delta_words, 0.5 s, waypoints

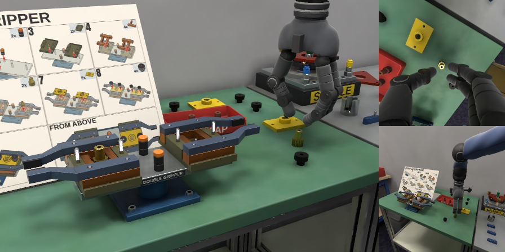R 217 287 788, 1 100 1, 77 0 -63, 24, tips 0 -24 177, 15 23 178, -15 23 178. Camera 362, 0 38 93, 100 0 0

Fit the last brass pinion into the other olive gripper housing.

R left 3 down 22 away 3 tipaway 0 close 11t500505500i500494500m500495500
